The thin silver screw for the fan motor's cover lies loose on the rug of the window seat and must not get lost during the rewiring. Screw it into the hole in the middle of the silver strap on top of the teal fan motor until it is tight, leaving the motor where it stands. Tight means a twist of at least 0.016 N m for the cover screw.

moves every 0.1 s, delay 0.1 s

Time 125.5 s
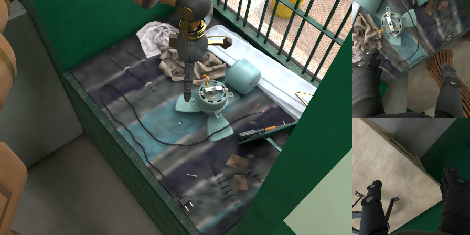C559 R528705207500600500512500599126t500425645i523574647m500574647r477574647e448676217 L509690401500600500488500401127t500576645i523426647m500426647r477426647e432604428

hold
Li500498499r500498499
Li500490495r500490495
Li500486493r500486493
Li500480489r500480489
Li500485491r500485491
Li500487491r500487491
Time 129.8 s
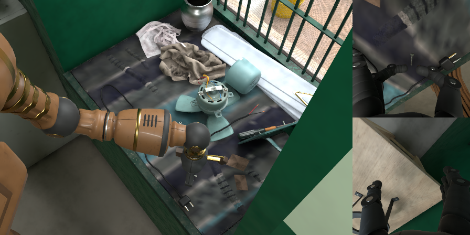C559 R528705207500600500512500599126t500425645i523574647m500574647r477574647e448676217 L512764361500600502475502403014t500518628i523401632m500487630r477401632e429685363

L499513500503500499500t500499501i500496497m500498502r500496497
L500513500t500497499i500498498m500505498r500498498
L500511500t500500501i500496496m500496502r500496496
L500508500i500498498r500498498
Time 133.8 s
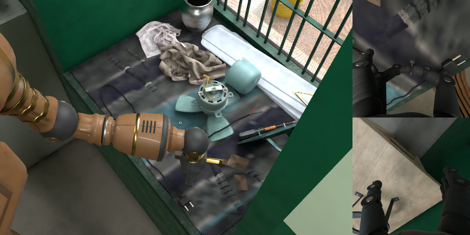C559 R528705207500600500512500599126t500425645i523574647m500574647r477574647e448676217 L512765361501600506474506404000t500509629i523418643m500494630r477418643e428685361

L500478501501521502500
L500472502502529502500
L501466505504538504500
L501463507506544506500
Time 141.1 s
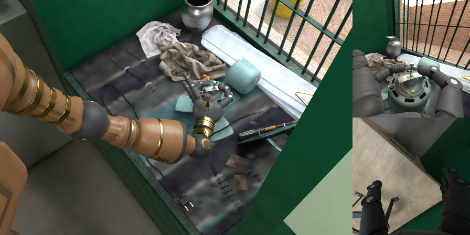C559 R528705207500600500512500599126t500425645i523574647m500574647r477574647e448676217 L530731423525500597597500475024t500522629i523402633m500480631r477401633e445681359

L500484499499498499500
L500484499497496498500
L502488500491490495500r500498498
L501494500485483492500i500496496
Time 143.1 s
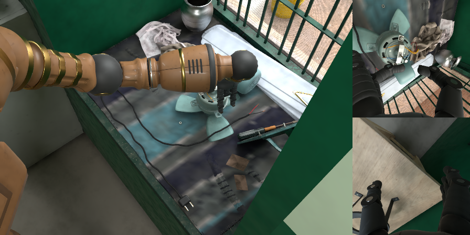C559 R528705207500600500512500599126t500425645i523574647m500574647r477574647e448676217 L530724422483587546458451576024t500521629i523399631m500480631r477404635e455667383

L499499501490462481500
L499499501490460482500
L500499501490458484500
L500500501490457487500
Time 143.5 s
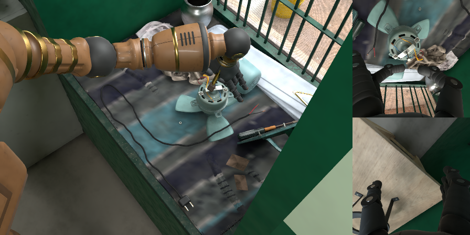C559 R528705207500600500512500599126t500425645i523574647m500574647r477574647e448676217 L530724422490596525411480542024t500521629i523399631m500480631r477404635e452662392

L499500501490455489500
L499500501491453491500
L499500501493451493500
L500502500495450495500
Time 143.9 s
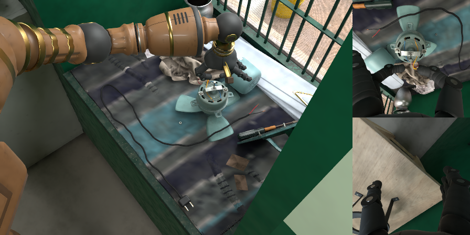C559 R528705207500600500512500599126t500425645i523574647m500574647r477574647e448676217 L530724422498600504405499467024t500521629i523399631m500480631r477404635e448657399

L499504501497449498500
L499506500499448499500
L500507500500447500500
L500508500500447500500
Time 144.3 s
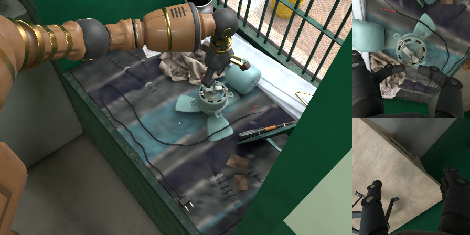C559 R528705207500600500512500599126t500425645i523574647m500574647r477574647e448676217 L530727422500600500456500410024t500521629i523399631m500480631r477404635e448658399

L500508500501448500500
L499507500501448500500
L499505500500451499500
L499504500500456499500
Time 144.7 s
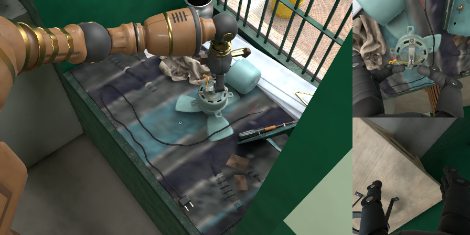C559 R528705207500600500512500599126t500425645i523574647m500574647r477574647e448676217 L530730422500600500534500406024t500521629i523399631m500480631r477404635e449658398

L500503500500465500500
L500501500500475500500
L500500500500487500500
L500499500500496500500
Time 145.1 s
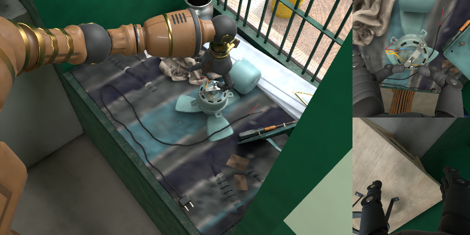C559 R528705207500600500512500599126t500425645i523574647m500574647r477574647e448676217 L530731422500600500571500430024t500521629i523399631m500480631r477404635e449659398

hold
hold
L499500500500500500500t500496500m500504500r500493494
L499500500500499500500t500495500m500505500
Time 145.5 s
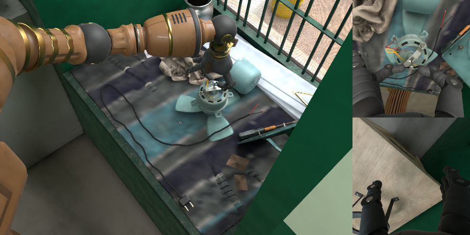C559 R528705207500600500512500599126t500425645i523574647m500574647r477574647e448676217 L530731422500600500574500433024t500521629i523399631m500480631r477404635e449659398

Lm500505500
L500499500500501500500t500496500m500505500
L500500500500503500500t500497500m500505500
L500500500500508500500t500497500m500505500
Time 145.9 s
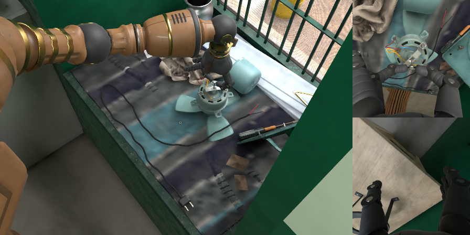C559 R528705207500600500512500599126t500425645i523574647m500574647r477574647e448676217 L530731422500600500574500432013t500517629i523399631m500486631r477400631e449659398

L500500500500524500500t500496500m500505500
L500499500500541500500t500496500m500505500
L500499500500549500500t500496500m500502500
L500499500500550500500t500499498i500499499m500504497
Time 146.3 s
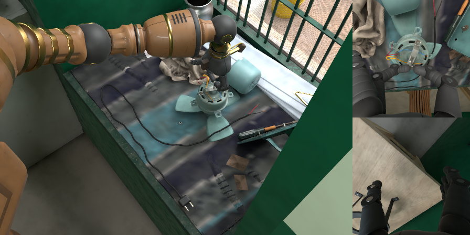C559 R528705207500600500512500599126t500425645i523574647m500574647r477574647e448676217 L530731422500600500528500404005t500513630i523399631m500491632r477399631e449659398

L500500500500549500500t500496496i500502502m500509494r500501501
L500500500500549500500t500494495i500505504m500513491r500505504
L500500500500550500500t500495497i500507506m500509495r500507506
L500500500500550500500t500497499m500506497
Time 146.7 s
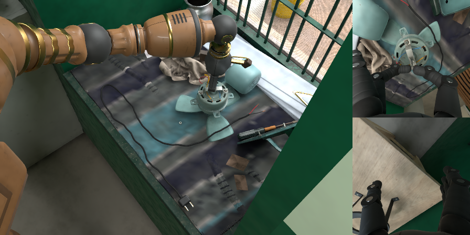C559 R528705207500600500512500599126t500425645i523574647m500574647r477574647e448676217 L530731422500600500454500411003t500512628i523403634m500493630r477404634e449659398

L500500500500550500500t500498500m500504499
L500500499500550500500i500500499m500504498r500500499
L500500499500550500500
L500500500500549500500
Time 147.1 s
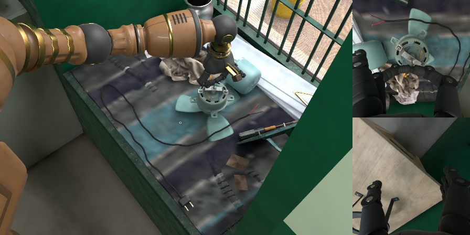C559 R528705207500600500512500599126t500425645i523574647m500574647r477574647e448676217 L531731422500600500406500467003t500512628i523407636m500492630r477407636e449659398

L500500500500548500500t500498499i500501501r500501501
L500500500500533500500
L500500500500513500500
hold
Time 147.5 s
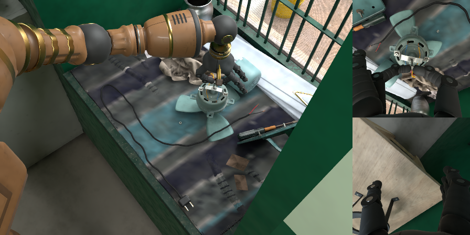C559 R528705207500600500512500599126t500425645i523574647m500574647r477574647e448676217 L531731422500600500401500514003t500512628i523407637m500492630r477407637e449659398

hold
hold
L499500500500521500500
L499500500500543500500
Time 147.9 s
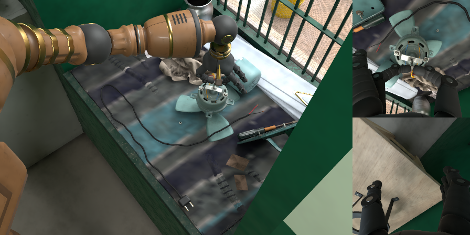C559 R528705207500600500512500599126t500425645i523574647m500574647r477574647e448676217 L531731422500600500404500527003t500512628i523408637m500492630r477408637e449659398

L499500500500551500500
L500500500500551500500
L500500500500551501500
L499500499500552501500
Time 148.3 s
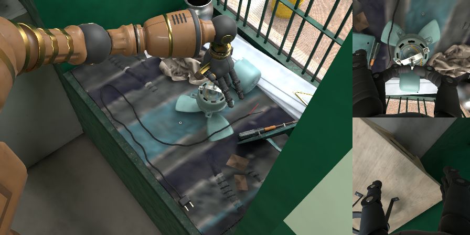C559 R528705207500600500512500599126t500425645i523574647m500574647r477574647e448676217 L530731422500600500451500587003t500512628i523408637m500492630r477408637e449659397

L499500500500552500500
L499500500500551500500
L500500500500551500500
L500500500500551500500
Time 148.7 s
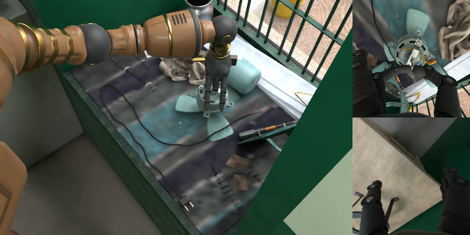C559 R528705207500600500512500599126t500425645i523574647m500574647r477574647e448676217 L530731422500600500517500599003t500512628i523408637m500492630r477408637e449659398

L499500500500551500500
L499500500500551500500
L500500501500550500500
L500500501500534500500
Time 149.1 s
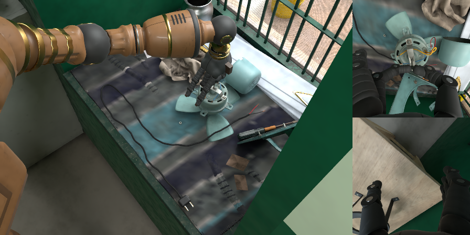C559 R528705207500600500512500599126t500425645i523574647m500574647r477574647e448676217 L530731422500600500587500550003t500512628i523408637m500492630r477408637e449659398

L500500500500513500500
hold
hold
hold
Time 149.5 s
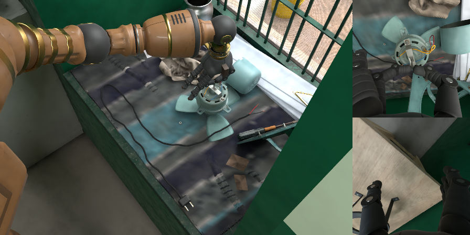C559 R528705207500600500512500599126t500425645i523574647m500574647r477574647e448676217 L530731422500600500592500540003t500512628i523408637m500492630r477408637e449659398

L500500500500499500500t500499499m500503498
L500500500500497500500t500499500m500501500
L500500500500492500500t500501500m500499500
L500500500500486500500t500503500m500497500
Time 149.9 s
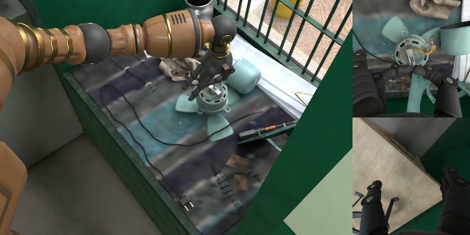C559 R528705207500600500512500599126t500425645i523574647m500574647r477574647e448676217 L530731422500600500590500543003t500513628i523408637m500492630r477408637e449659398

L500500500500472500500t500505500m500496500
L500500499500457500500m500496500
L500500499500451500500t500502500
L500500500500450500500i500496497m500497500r500495497
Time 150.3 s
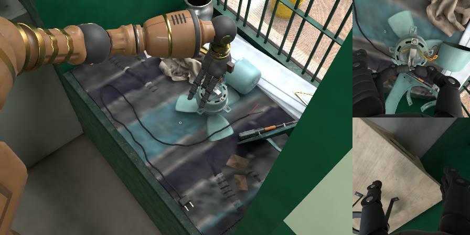C559 R528705207500600500512500599126t500425645i523574647m500574647r477574647e448676217 L530731422500600500558500581011t500517628i523408637m500488630r477408637e449659398

L500500500500449500500i500493494r500493494
L501499500500449500500i500492494m500498500r500492494
L501499500500449500500i500494495r500494495
L500500500500449500500i500496497
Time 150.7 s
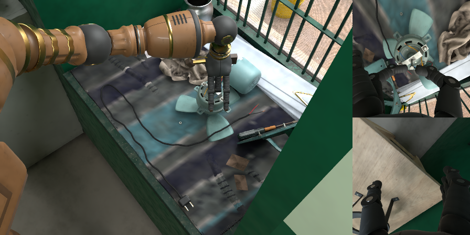C559 R528705207500600500512500599126t500425645i523574647m500574647r477574647e448676217 L530731422500600500485500599014t500517628i523400632m500486630r477400632e449659397

L500500500500449499500r500498498
L500499501500450499500i500497497
L500499501500450500500i500498498
L500499500500449500500
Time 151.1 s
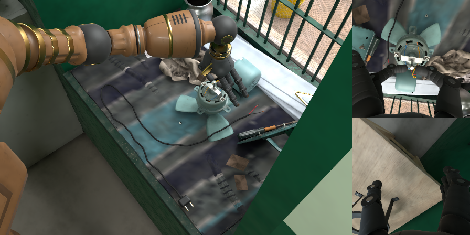C559 R528705207500600500512500599126t500425645i523574647m500574647r477574647e448676217 L530731422500600500420500560014t500517628i523398630m500485630r477398629e449659398

L500500500500449500500i500498498
L500500501500449500500
L500499500500449500500
L499499500500450500500
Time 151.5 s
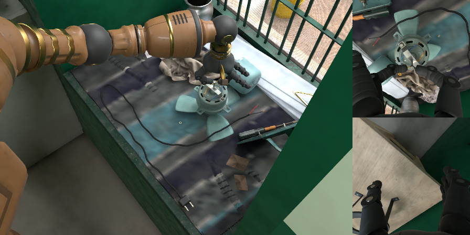C559 R528705207500600500512500599126t500425645i523574647m500574647r477574647e448676217 L531731422500600500401500487014t500517628i523399631m500485630r477398629e450659397

L499500501500450500500
L499500501500449500500
L500499500500449500500
L500499500501450500500
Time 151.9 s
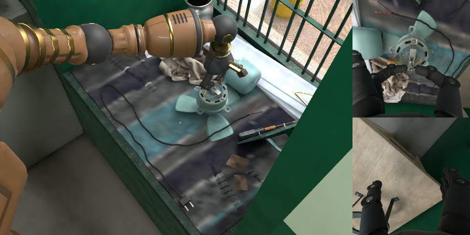C559 R528705207500600500512500599126t500425645i523574647m500574647r477574647e448676217 L530731422500600500446500416014t500517628i523399631m500485630r477398629e450659397

L499500500501450500500
L499500500500449499500
L499499500500449499500
L499499500500449500500
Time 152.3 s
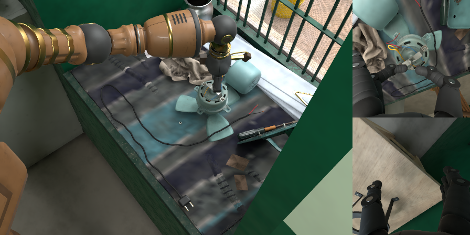C559 R528705207500600500512500599126t500425645i523574647m500574647r477574647e448676217 L530731423500600500520500402014t500517628i523399631m500485630r477398629e449659398

L499500499500449500500
L500500499500450500500
L500500499500463500500
L500500500500483500500
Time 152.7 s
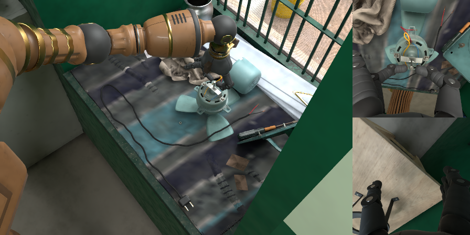C559 R528705207500600500512500599126t500425645i523574647m500574647r477574647e448676217 L530731422500600500575500434014t500517628i523399631m500485630r477398629e449659398

hold
L499499500
hold
Li500498498m500501500
